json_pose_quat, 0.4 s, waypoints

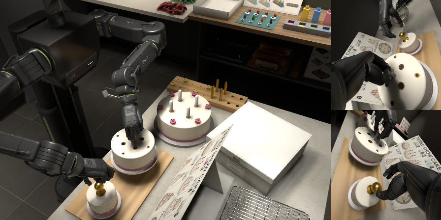R 501 -384 1057, 0 0 -100, 61 79 0, 44, tips 13 11 104, 20 67 105, 5 68 105, -8 34 56, -18 32 50. L 500 -192 1072, 10 -1 -99, -60 79 -7, 7, tips 13 -28 104, 20 -49 105, 6 -47 106, -8 -34 50, -18 -33 46. Base. Camera 949 -733 1811, -37 64 -67, 88 48 -2
{"right": {"position": [0.501, -0.384, 1.057], "rotation": [0.001, -0.321, -0.947, 0.002], "gripper": 0.044, "thumb": [0.013, 0.011, 0.104], "index": [0.020, 0.067, 0.105], "middle": [0.005, 0.068, 0.105], "ring": [-0.008, 0.034, 0.056], "little": [-0.018, 0.032, 0.050]}, "left": {"position": [0.500, -0.192, 1.072], "rotation": [0.047, -0.321, 0.946, -0.023], "gripper": 0.007, "thumb": [0.013, -0.028, 0.104], "index": [0.020, -0.049, 0.105], "middle": [0.006, -0.047, 0.106], "ring": [-0.008, -0.034, 0.050], "little": [-0.018, -0.033, 0.046]}, "base": [0.000, 0.000, 0.000]}

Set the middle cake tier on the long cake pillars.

{"right": {"position": [0.501, -0.383, 1.057]}, "left": {"position": [0.515, -0.126, 1.140], "rotation": [0.045, -0.321, 0.946, -0.023], "gripper": 0.000, "thumb": [0.013, -0.039, 0.100], "index": [0.019, -0.043, 0.103], "middle": [0.005, -0.041, 0.103], "ring": [-0.009, -0.035, 0.048], "little": [-0.018, -0.033, 0.043]}}
